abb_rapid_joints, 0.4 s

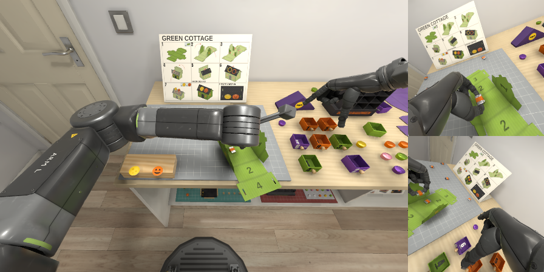R joints 86 76 -64 98 103 -72 -6, 473 -366 182, -7 13 -99, 87 49 0, 72, tips 15 -12 123, 15 106 124, 6 44 75, -10 40 66, -21 39 60. L joints 86 4 -82 109 44 -100 112, 424 -117 105, 5 -27 -96, -98 -18 0, 14, tips 15 -25 124, 15 -64 125, 6 -44 65, -10 -42 58, -22 -41 53. Torso joints 257. Base. Head 0 45. Camera 108 -3 493, 65 0 -76, 0 -100 0
T_ROB_R: MoveAbsJ [86.2,76.2,-64.4,97.6,102.7,-72.2,-5.8], vmax, fine, tool0;
T_ROB_R: g_MoveTo 72.2;
T_ROB_R: Set_thumb [14.9,-12.5,122.7];
T_ROB_R: Set_index [15.1,105.5,123.7];
T_ROB_R: Set_middle [6.3,43.8,74.7];
T_ROB_R: Set_ring [-10.1,40.2,66.1];
T_ROB_R: Set_little [-21.5,39.4,59.6];
T_ROB_L: MoveAbsJ [85.6,4.3,-81.7,108.6,43.7,-100.0,111.8], vmax, fine, tool0;
T_ROB_L: g_MoveTo 13.7;
T_ROB_L: Set_thumb [15.2,-25.3,124.3];
T_ROB_L: Set_index [15.0,-63.9,125.5];
T_ROB_L: Set_middle [6.3,-44.1,65.1];
T_ROB_L: Set_ring [-10.0,-41.9,57.9];
T_ROB_L: Set_little [-21.6,-40.7,52.8];
Set_torso [257.2];
Set_base [0.0,0.0,0.0];
Set_head [0.0,45.1];

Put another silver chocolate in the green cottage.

T_ROB_R: MoveAbsJ [86.4,76.1,-64.3,97.7,102.7,-72.4,-5.5], vmax, fine, tool0;
T_ROB_R: g_MoveTo 72.0;
T_ROB_R: Set_thumb [14.9,-12.6,123.5];
T_ROB_R: Set_index [15.1,105.7,123.8];
T_ROB_R: Set_middle [6.3,43.9,74.8];
T_ROB_R: Set_ring [-10.4,40.2,66.1];
T_ROB_R: Set_little [-21.0,39.7,59.3];
T_ROB_L: MoveAbsJ [82.8,-6.1,-91.3,97.1,39.1,-98.9,124.4], vmax, fine, tool0;
T_ROB_L: g_MoveTo 0.3;
T_ROB_L: Set_thumb [16.2,-33.3,123.3];
T_ROB_L: Set_index [16.0,-55.9,123.5];
T_ROB_L: Set_middle [5.9,-44.3,65.8];
T_ROB_L: Set_little [-21.1,-40.7,53.3];
Set_torso [255.8];
Set_base [0.0,0.1,0.0];
Set_head [0.1,45.1];
